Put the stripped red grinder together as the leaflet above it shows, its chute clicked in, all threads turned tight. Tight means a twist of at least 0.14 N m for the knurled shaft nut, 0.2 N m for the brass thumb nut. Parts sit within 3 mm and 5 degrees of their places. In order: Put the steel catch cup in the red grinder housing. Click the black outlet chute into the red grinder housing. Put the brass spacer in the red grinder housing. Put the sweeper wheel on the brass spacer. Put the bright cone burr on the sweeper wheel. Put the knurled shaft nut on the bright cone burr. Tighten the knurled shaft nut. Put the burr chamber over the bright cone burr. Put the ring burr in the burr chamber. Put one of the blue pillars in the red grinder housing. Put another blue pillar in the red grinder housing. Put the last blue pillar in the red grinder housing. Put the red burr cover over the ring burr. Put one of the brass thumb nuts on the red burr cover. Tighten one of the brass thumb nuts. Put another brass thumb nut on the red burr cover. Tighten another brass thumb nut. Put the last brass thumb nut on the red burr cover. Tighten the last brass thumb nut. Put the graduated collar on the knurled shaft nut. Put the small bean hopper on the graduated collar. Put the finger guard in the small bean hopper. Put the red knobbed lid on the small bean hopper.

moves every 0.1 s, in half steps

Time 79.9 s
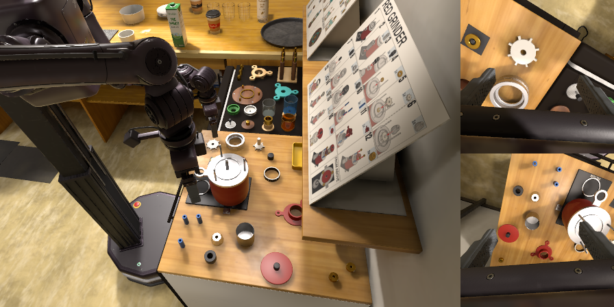C549 R466632347500600500477500597110e400538320 L466694455500600500477500597110e381647486

R496498501 L498498501
L501496504501502497500
L521482509504512490500
L549460519512528476500
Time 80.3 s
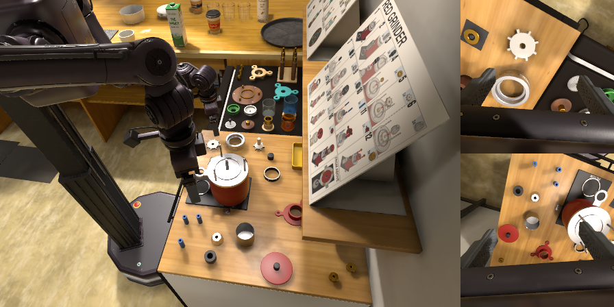C549 R466632346500600500477500597110e400538320 L470692456506600503483498599110e382647487

L575434526522546463500
L589414529531560455500
L590402526540568454500
L577402521545572456500
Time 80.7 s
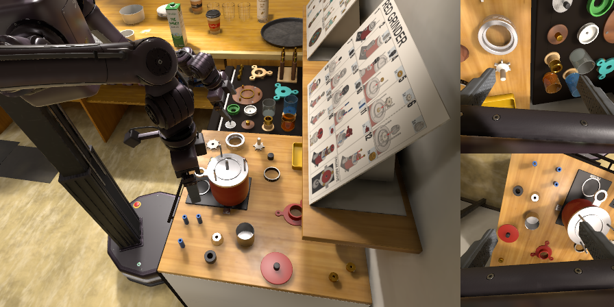C549 R466632347500600500477500597110e400538320 L489673461542589516525471593110e393643502

L559412517546572464500
L540428514545564473500
L524446512539550480500
L513464512527534487500
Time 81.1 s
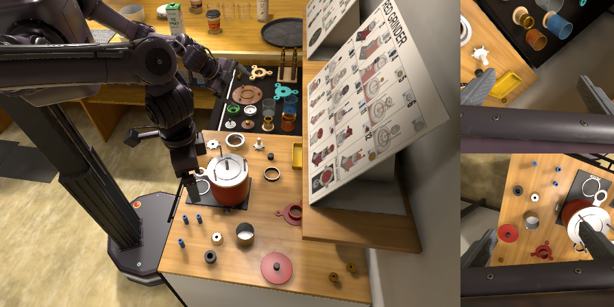C549 R466632347500600500477500597110e400538320 L498659464566573518551439560110e402633519

L503482507515518494500
L499494503
L498498501500502500500
hold
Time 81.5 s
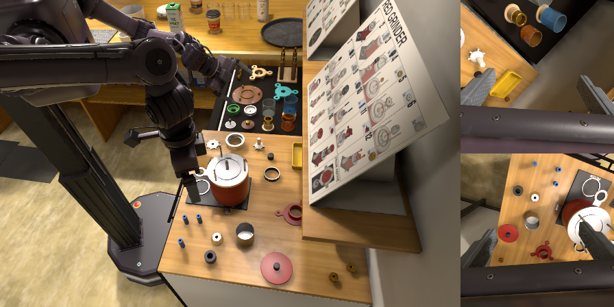C549 R466632346500600500477500597110e400538320 L498658464568571517554436555110e404630523

hold
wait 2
L495498504
L493498505
hold
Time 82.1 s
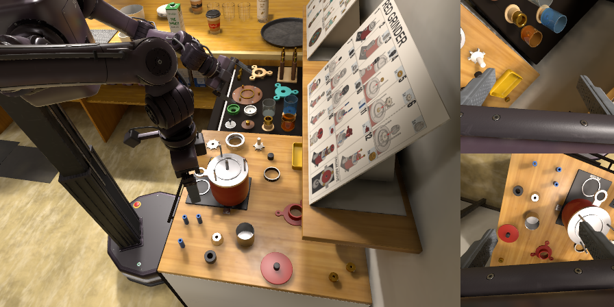C549 R466632347500600500477500597110e400538320 L498658465568571517554436555110e403631523

hold
hold
L498496501
L502490499501504497500
L506482498505508496500
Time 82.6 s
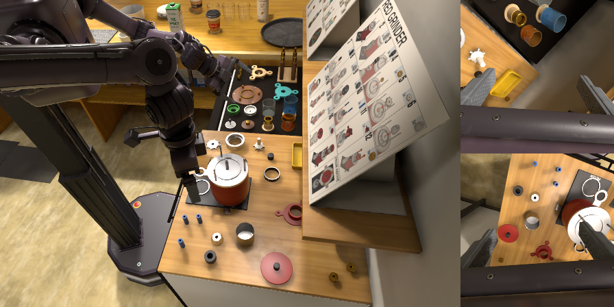C549 R466632346500600500477500597110e400538320 L498657464568571517554435554110e403630523

L511474496508514493500
L515464490509518490500
L517454489513524488500
L516448487516528487500
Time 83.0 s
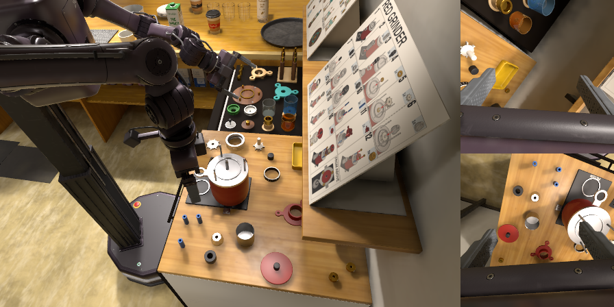C549 R466632347500600500477500597110e400538320 L502649462575565512556428541110e407625526

L517442484519532484500
L517438482524536484500
L513436484526538485500e526444528
L507438484529540486500e526434533
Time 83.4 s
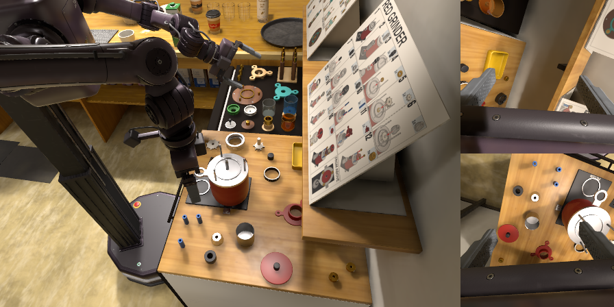C549 R466632347500600500477500597110e400538320 L506636458584554501554417513110e412615532

L503440490533542487500e521428535
L498442494538544487500e514424535
L491446499540542488500e512418534
L486452508542540492500e507414534
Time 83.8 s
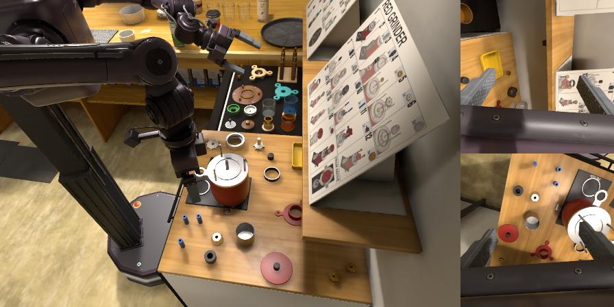C549 R466632347500600500477500597110e400538320 L506624456587547488543414472110e416598540

L481460516543540494500e496412532
L478464526544538497500e489412532
L474470536547534498500e483416528
L469474547546530501500e476416527
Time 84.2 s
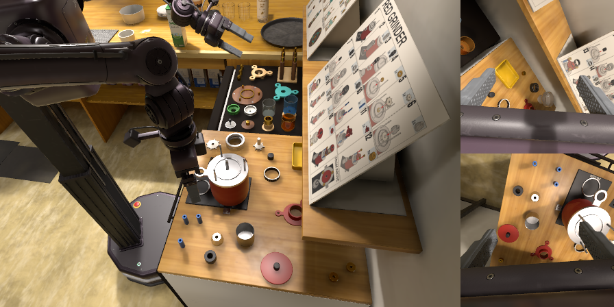C549 R466632347500600500477500597110e400538320 L502616462584550480526429435110e413578548

L466476555545526504500e469414524
L463476563543524506500e465420521
L461480568541520510500e460430518
L458482571537518511500e457438515
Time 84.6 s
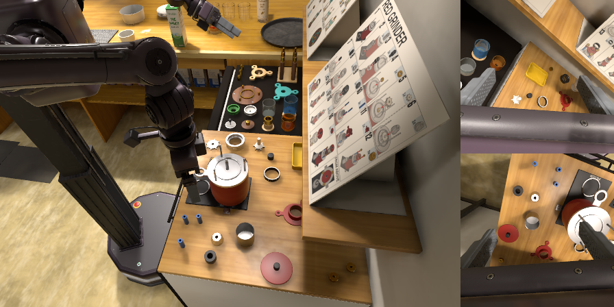C549 R466632347500600500477500597110e400538320 L494612475579560483514456412110e404561553

L455482570535514512500e454442514
L453482571531512513500e452448511
L452484567527510513500e452456509
L452484563525508514500e452460509
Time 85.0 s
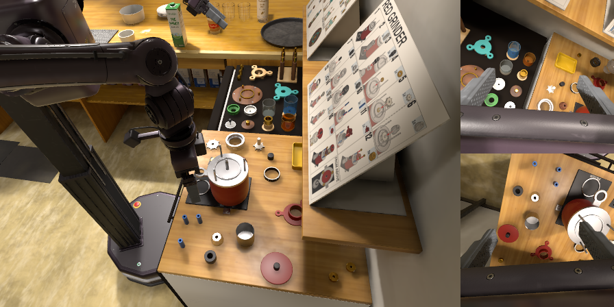C549 R466632347500600500477500597110e400538320 L485608490571569491508479403110e393550557

L452486558520506513500e458468504
L454488551518506512500e459476506
L455488544513504512500e463482504
L459490538511504511500e467486505
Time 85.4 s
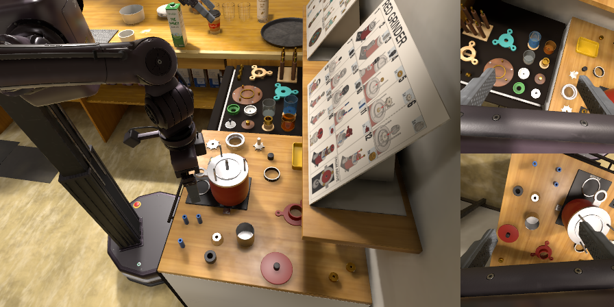C549 R466632347500600500477500597110e400538320 L475605501564577498504493400110e383544559

L463492532510502509500e473488502
L469494525507502508500e478490500
L475496519505502507500e483494500
L482496514e489496500
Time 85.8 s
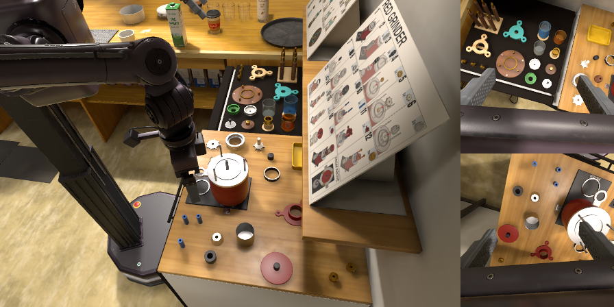C549 R466632347500600500477500597110e400538320 L469604506560580501503499400110e377543559

L489496509501500502500
L493498505501500502500
hold
hold
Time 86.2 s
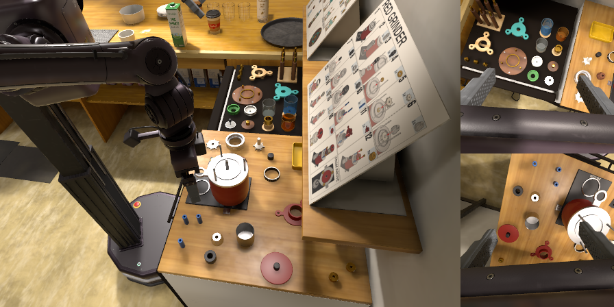C549 R466632347500600500477500597110e400538320 L468604507559581501502500400110e376542560

hold
hold
L496500500
hold
L496498500
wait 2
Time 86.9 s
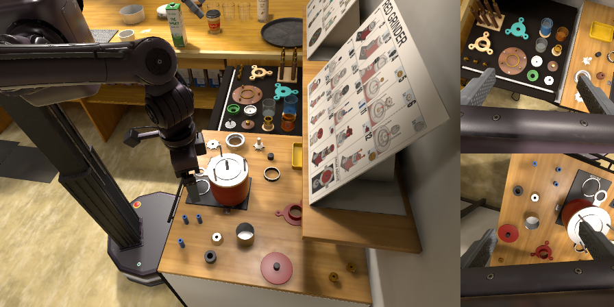C549 R466632347500600500477500597110e400538320 L467604507559581501502500400110e376542559

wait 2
R498500501501498497500
R498500501501496497500
R499502503503492497500e500512494
R501504504505488496500
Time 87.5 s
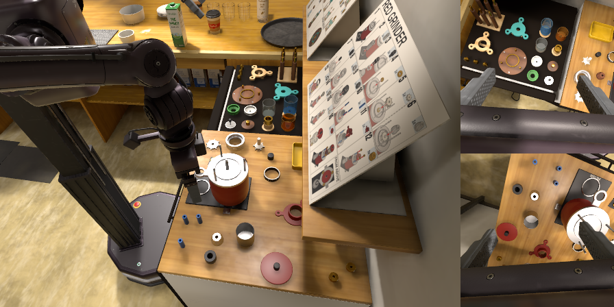C549 R466632347501600501474499596110e399539320 L467604507559581501502500400110e376542559

R502504506506486493500e493520488
R505506507505484491500e491526484
R506508509507480491500e494530485
R507510512509476490500e494532485
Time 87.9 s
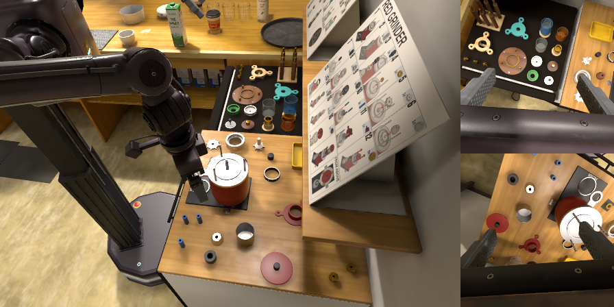C549 R468634348506600507461496592110e396544317 L467604507559581501502500400110e376542560

R511510517508472488500e493536483
R513512523507470486500e495540483
R516512528507466484500e500546483
R519512536508464482500e502550484
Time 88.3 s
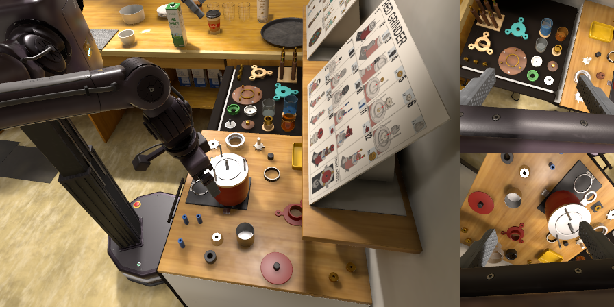C549 R472637352514598515441496580110e395552313 L467604507559581501502500400110e376542559

R521510541507460480500e506550487
R524508549504456479500e510548487
R527506556503454475500e519552493
R529502562502452473500e521552494
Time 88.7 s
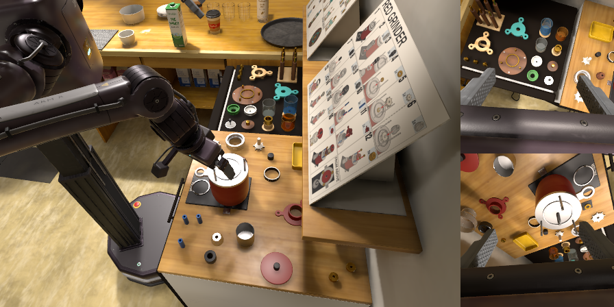C549 R478639363523594525418505557110e396562311 L467604507559581501502500400110e376542559

R530498568500448472500e529552497
R530492574498446468500e533544502
R531488578495444467500e540538503
R530482580493444466500e544530508
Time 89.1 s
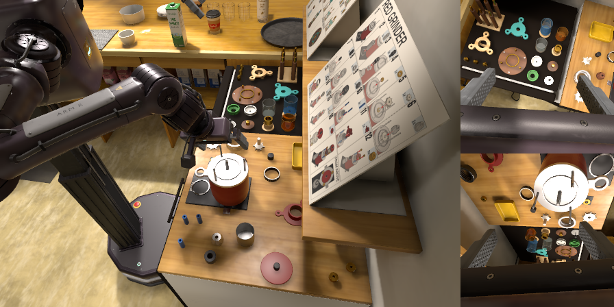C549 R485638378531588535405526519110e403572311 L467604507559581501503500400110e376542559

R529478583489444463500
R527474582487442462500
R523468579484444459500e551512518
R522464575481444458500e551498520
